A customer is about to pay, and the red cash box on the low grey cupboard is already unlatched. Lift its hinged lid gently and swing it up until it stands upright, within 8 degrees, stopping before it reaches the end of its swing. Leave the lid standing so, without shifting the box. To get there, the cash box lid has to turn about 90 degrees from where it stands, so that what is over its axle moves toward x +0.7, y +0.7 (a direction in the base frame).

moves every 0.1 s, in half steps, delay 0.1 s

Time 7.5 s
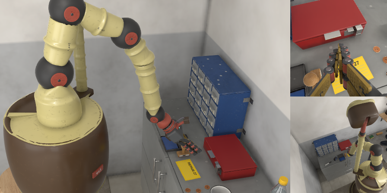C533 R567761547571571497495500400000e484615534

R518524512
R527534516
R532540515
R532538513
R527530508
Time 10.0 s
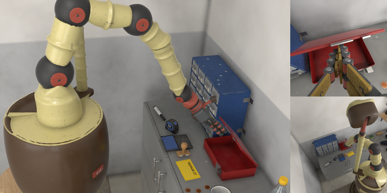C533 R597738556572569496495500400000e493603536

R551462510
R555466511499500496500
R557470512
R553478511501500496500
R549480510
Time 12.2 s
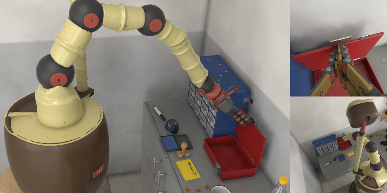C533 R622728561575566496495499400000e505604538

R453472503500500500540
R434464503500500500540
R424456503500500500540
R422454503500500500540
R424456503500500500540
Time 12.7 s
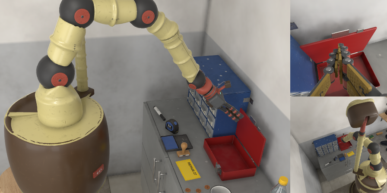C533 R610722562575566496495500400000e496595538

R430460504500500500540
R447470501500500502540
R465480501500500502540
R482490500500500500540
R492496500500500500535
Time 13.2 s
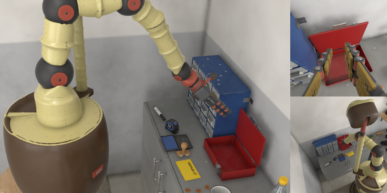C533 R595713563575566497496500400035e486585537

hold
hold
hold
hold
hold
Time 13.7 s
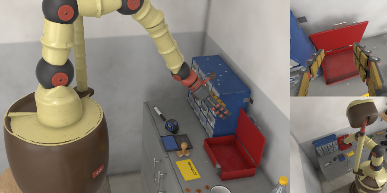C533 R594714563575566497496500400069e485584537

hold
hold
hold
hold
hold
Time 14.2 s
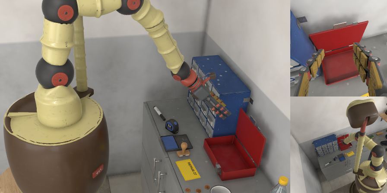C533 R594714563575566497496500400069e485584537

hold
hold
hold
hold
hold
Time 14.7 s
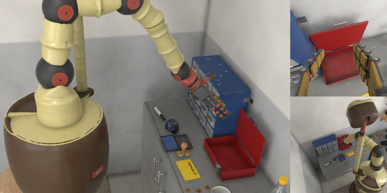C533 R594714563575566497496500400069e485584537

done
